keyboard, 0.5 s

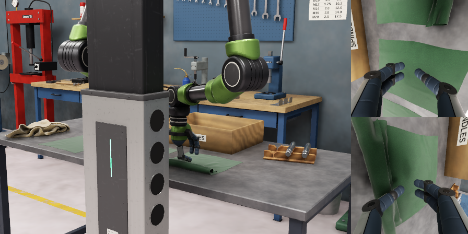R 59 415 1571, 35 81 46, 49 -58 65, 20, tips 0 -19 146, 12 18 146, -12 18 146. L -123 371 1707, 20 94 28, -57 34 -75, 20, tips 0 19 146, 12 -19 147, -12 -18 146. Base. Camera 458, 0 17 99, 100 0 0

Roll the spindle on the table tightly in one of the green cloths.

R> a10 r12 s15 i8 l7 L> x1
